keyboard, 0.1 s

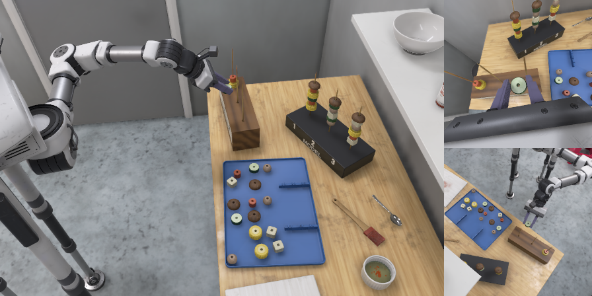R -27 807 986, 69 70 18, 25 0 -97, 33. Base. Camera 1044, -4 74 67, 100 5 0

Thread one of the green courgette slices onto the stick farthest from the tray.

> a5 r10 w21 e1 x2
